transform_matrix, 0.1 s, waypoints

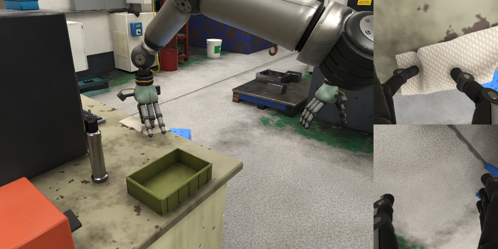R 485 11 708, 0 0 -100, 0 100 0, 126, tips 0 -75 145, 23 74 147, 0 74 147, -23 74 147. L 494 659 718, 0 1 -100, 91 41 0, 48, tips 0 32 144, 23 -97 134, 0 -33 146, -23 -97 134. Camera -414 580 1145, 90 -6 -43, -7 -100 0
right matrix: -1.000 0.001 -0.001 0.485 0.001 1.000 -0.001 0.011 0.001 -0.001 -1.000 0.708; gripper: 0.126; thumb: 0.000 -0.075 0.145; index: 0.023 0.074 0.147; middle: 0.000 0.074 0.147; ring: -0.023 0.074 0.147
left matrix: -0.408 0.913 -0.002 0.494 0.913 0.408 0.007 0.659 0.007 0.001 -1.000 0.718; gripper: 0.048; thumb: 0.000 0.032 0.144; index: 0.023 -0.097 0.134; middle: 0.000 -0.033 0.146; ring: -0.023 -0.097 0.134

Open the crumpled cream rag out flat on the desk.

right matrix: -1.000 0.001 -0.001 0.484 0.001 1.000 -0.001 0.011 0.001 -0.001 -1.000 0.708
left matrix: -0.319 0.948 0.002 0.502 0.948 0.319 0.012 0.660 0.011 0.006 -1.000 0.713; thumb: 0.000 0.033 0.145; index: 0.023 -0.101 0.131; middle: 0.000 -0.031 0.146; ring: -0.023 -0.101 0.131
